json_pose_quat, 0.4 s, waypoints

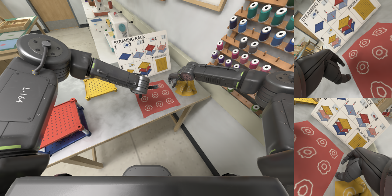R 624 -165 73, 0 0 -100, 93 36 0, 17, tips 13 19 104, 13 60 105, 5 36 62, -8 34 55, -18 33 50. L 539 49 72, 0 0 -100, -93 -36 0, 17, tips 13 -19 105, 13 -60 105, 6 -36 63, -8 -34 56, -18 -33 50. Base. Head 0 52. Camera 130 -1 564, 61 0 -79, 0 -100 0
{"right": {"position": [0.624, -0.165, 0.073], "rotation": [0.000, -0.564, -0.826, 0.000], "gripper": 0.017, "thumb": [0.013, 0.019, 0.104], "index": [0.013, 0.060, 0.105], "middle": [0.005, 0.036, 0.062], "ring": [-0.008, 0.034, 0.055], "little": [-0.018, 0.033, 0.050]}, "left": {"position": [0.539, 0.049, 0.072], "rotation": [0.000, -0.823, 0.568, 0.002], "gripper": 0.017, "thumb": [0.013, -0.019, 0.105], "index": [0.013, -0.060, 0.105], "middle": [0.006, -0.036, 0.063], "ring": [-0.008, -0.034, 0.056], "little": [-0.018, -0.033, 0.050]}, "base": [0.000, 0.000, 0.000], "head": [-0.001, 0.907]}

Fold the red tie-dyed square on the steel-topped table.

{"right": {"position": [0.629, -0.165, 0.011], "rotation": [0.001, -0.564, -0.825, 0.002], "index": [0.013, 0.059, 0.105], "middle": [0.005, 0.036, 0.063], "ring": [-0.008, 0.034, 0.056]}, "left": {"position": [0.544, 0.049, 0.011], "rotation": [0.000, -0.823, 0.568, 0.000], "index": [0.012, -0.059, 0.105], "ring": [-0.008, -0.033, 0.055]}}
